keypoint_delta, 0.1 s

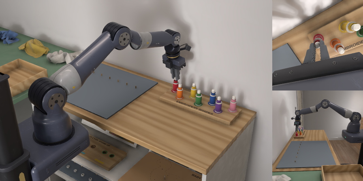R 174 907 1669, 13 98 12, 68 0 -73, 15. Base. Camera 1009, -1 51 86, 100 3 0

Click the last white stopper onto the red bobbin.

R500510500509499489489499511 B500500500
